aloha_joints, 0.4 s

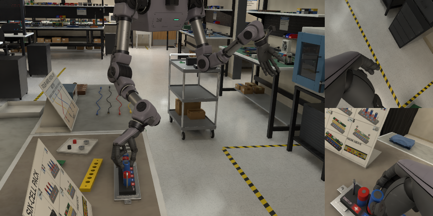R joints 5 17 64 -28 -67 128, 425 -541 94, 34 -13 -93, -36 -93 0, 20, tips 15 30 124, 22 65 125, 5 64 125, -12 43 55, -28 40 51. L joints 17 0 114 -20 -106 141, 526 349 388, 81 -4 -58, 45 -61 66, 96, tips 15 12 123, 26 -105 124, 5 -106 125, -16 -106 122, -40 -102 103. Torso joints 766. Base. Camera 1371 -1272 672, -69 67 -29, 69 72 2
[0.299, -0.002, 1.986, -0.357, -1.854, 2.468, 1.00, 0.015, 0.012, 0.123, 0.026, -0.105, 0.124, 0.005, -0.106, 0.125, -0.016, -0.106, 0.122, -0.040, -0.102, 0.103, 0.082, 0.288, 1.115, -0.487, -1.164, 2.242, 0.20, 0.015, 0.030, 0.124, 0.022, 0.065, 0.125, 0.005, 0.064, 0.125, -0.012, 0.043, 0.055, -0.028, 0.040, 0.051, 0.766, 0.000, 0.000, 0.000]

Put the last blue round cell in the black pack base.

[0.300, -0.002, 1.986, -0.356, -1.854, 2.468, 1.00, 0.015, 0.012, 0.123, 0.026, -0.105, 0.124, 0.005, -0.106, 0.125, -0.016, -0.106, 0.122, -0.040, -0.102, 0.103, 0.088, 0.280, 1.094, -0.517, -1.156, 2.256, 0.05, 0.016, 0.039, 0.121, 0.022, 0.059, 0.124, 0.005, 0.060, 0.123, -0.012, 0.042, 0.056, -0.027, 0.040, 0.051, 0.766, 0.000, 0.000, 0.000]
